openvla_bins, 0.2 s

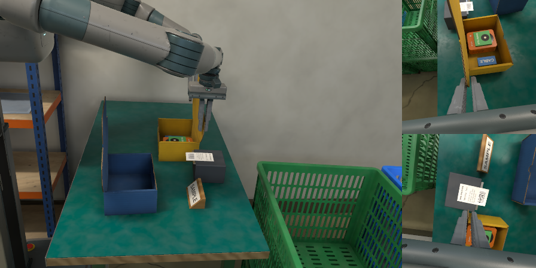R 7 -25 1269, -10 90 42, -99 -3 -16, 10. L -37 -162 1575, -2 100 -8, -99 -3 -16, 12. Base. Camera 695, 9 -90 -43

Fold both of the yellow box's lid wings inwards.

128 128 128 128 128 128 15 128 128 128 128 128 128 17 128 128 128
